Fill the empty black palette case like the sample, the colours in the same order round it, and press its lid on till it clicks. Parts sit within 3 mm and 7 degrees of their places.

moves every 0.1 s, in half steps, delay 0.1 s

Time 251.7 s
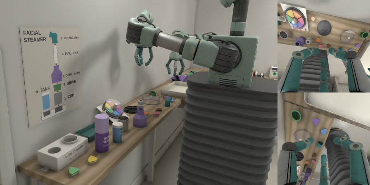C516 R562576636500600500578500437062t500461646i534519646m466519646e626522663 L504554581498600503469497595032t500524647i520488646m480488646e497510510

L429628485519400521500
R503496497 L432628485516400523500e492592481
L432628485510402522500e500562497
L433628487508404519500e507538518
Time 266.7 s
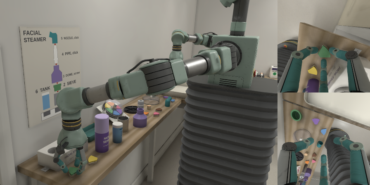C516 R561576636500600500578500437062t500461646i534519646m466519646e626522663 L446620426500600500407500462035t500525647i522488647m477487647e512536416

Lt500494500i494503500m505503500
L503498500t500498499i496502498m504502498
Lt500495497i492505496m508505496
hold
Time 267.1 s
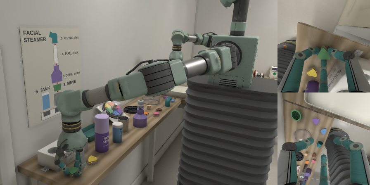C516 R562576636500600500578500437062t500461646i534519646m466519646e626522663 L446621426500600500407500462028t500521647i519489648m480488647e511537416

Lm507504497
Li493504497
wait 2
L503486500
L503470500
L504438505
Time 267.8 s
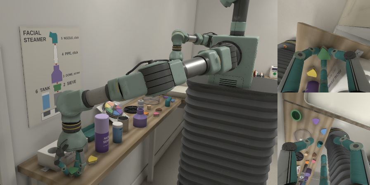C516 R561576636500600500578500437062t500461646i534519646m466519646e626522663 L446621426500600500407500462027t500521646i518490647m480489647e511537416

L504408512500498500500
L513384536500494500500
L522374562500492500500
L531370596500488500500
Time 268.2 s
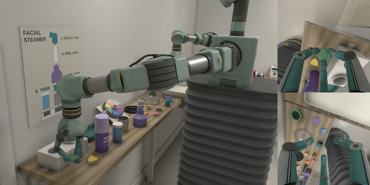C516 R561576636500600500578500437062t500461646i534519646m466519646e626522663 L446607428500600500408500461027t500521646i518490647m480489647e514532413

L537372616500484500500
L541386631500482500500
L543408637499482498500
L543442637500480497500
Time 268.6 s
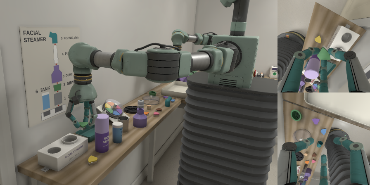C516 R561576636500600500578500437062t500461646i534519646m466519646e626522663 L453582451499600500413499452027t500521646i518490647m480489647e513524414

L543472637502480499500
L545490636502480499500
L545498636500482500500e453494566
L544498634500482500500
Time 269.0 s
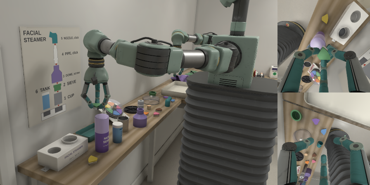C516 R561576636500600500578500437062t500461646i534519646m466519646e626522663 L461577477500600500419500441027t500521646i518490647m480489647e505523424

L542498635500482500500
L542498635502480499500
L543498637502480499500
L544498634503480500500
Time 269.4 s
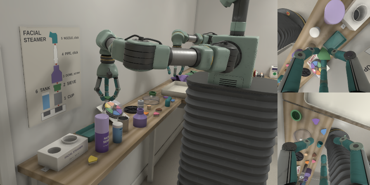C516 R562576636500600500578500437062t500461646i534519646m466519646e626522663 L468577502500600499427499432027t500521646i518490647m480489647e496523440

L544496634501482502500
L544498634500482500500
L544498634502480499500
L543502633502480499500
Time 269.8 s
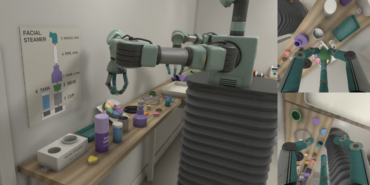C516 R562576636500600500578500437062t500461646i534519646m466519646e626522663 L475577524500600499434499424027t500521646i518490647m480489647e491524456

L543510633501480502500
L543534633501482502500
L543564633501482502500
L541594631502482499500
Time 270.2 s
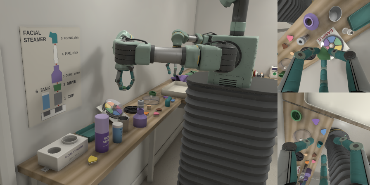C516 R562576636500600500578500437062t500461646i534519646m466519646e626522663 L482579550500600499445499417027t500521646i518490647m480489647e488526480

L539612625502482499500
L533620602501486502500
L525618572501490502500
L513598538501494502500
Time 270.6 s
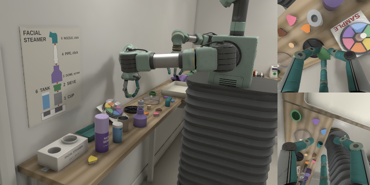C516 R562576637500600500578500437062t500461646i534519646m466519646e626522663 L489599573501600499454499411027t500521646i518490647m480489647e493540503

L504574515
L501540502
L500516497
hold
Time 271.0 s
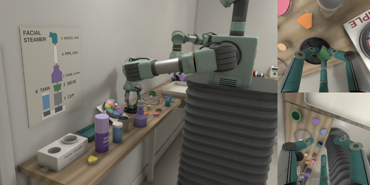C516 R562576636500600500578500437062t500461646i534519646m466519646e626522663 L491614579500600499457499410027t500521646i518490647m480489647e497550509

hold
hold
hold
hold
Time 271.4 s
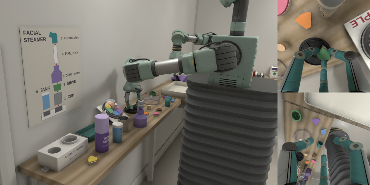C516 R562576636500600500578500437062t500461646i534519646m466519646e626522663 L491615579500600499457500410027t500521646i518490647m480489647e497550509

L499498493
hold
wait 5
L500504500
L501512502
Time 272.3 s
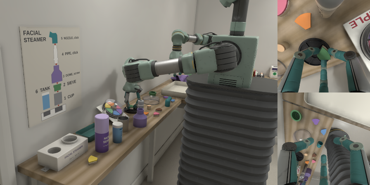C516 R562576636500600500578500437062t500461646i534519646m466519646e626522663 L491615578500600500457500410027t500521646i518490647m480489647e497550508

L501518502
L503516500
L502512499
L502508496
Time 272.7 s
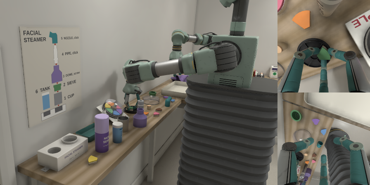C516 R562576636500600500578500437062t500461646i534519646m466519646e626522663 L490618579500600499457500410027t500521646i518490647m480489647e498552509

hold
hold
hold
Lt500497499i494503497m505503498
Lt500499500i498501499m502501499
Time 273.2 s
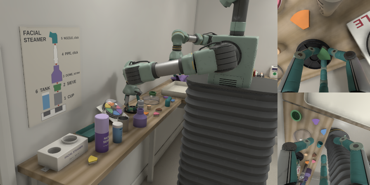C516 R562576636500600500578500437062t500461646i534519646m466519646e626522663 L491619579500600500457500410027t500521646i518490647m480489647e498553509

Lt500501500i501500500m499500500
Lt500502500i502499500m498499500
L502498499t500503500i503498500m497498500
Lt500504500i504498500m496498500
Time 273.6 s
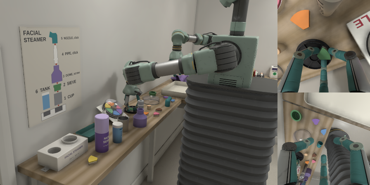C516 R562576636500600500578500437062t500461646i534519646m466519646e626522663 L491619579500600500457500410031t500523647i520489647m479488647e498553509

Lt500511500i511494500m491494500
Lt500512500i511493500m491494500
hold
hold
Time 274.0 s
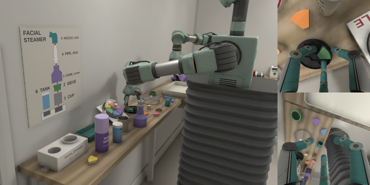C516 R562576636500600500578500437062t500461646i534519646m466519646e626522663 L491619579500600500457500410050t500533647i529484647m471483647e498553509

Li501499499
hold
L500494497
L500486497
L501472494
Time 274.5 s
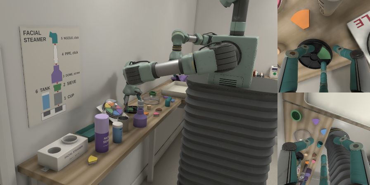C516 R562576636500600500578500437062t500461646i534519646m466519646e626522663 L490619579500600499457500410058t500537647i532481646m468481647e498553509

L499442486
L496412473
L488386443
L479378414
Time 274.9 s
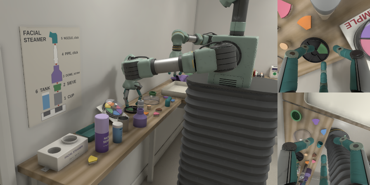C516 R562576637500600500578500437062t500461646i534519646m466519646e626522663 L490605575500600500457500410058t500537647i532481646m468481647e494544504

L471374385500502500500
L470376370
L468388361
L468406361499502498500
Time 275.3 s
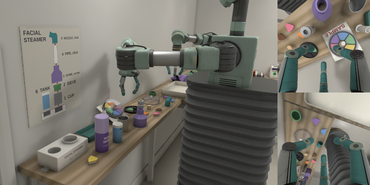C516 R562576636500600500578500437062t500461646i534519646m466519646e626522663 L484583552499600500456500410058t500537647i532481646m468481647e488529482

L468438361
L469468363499502498500
L468488361499502498500
L467496363
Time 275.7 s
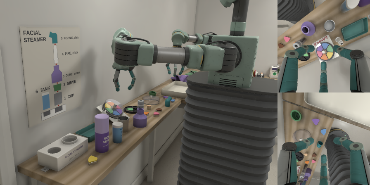C516 R562576636500600500578500437062t500461646i534519646m466519646e627522663 L479575530500600500455500411058t500537647i532481646m468481647e489524464

L467498363500502500500
L468498364500502500500
L469498363500504500500
L469498363
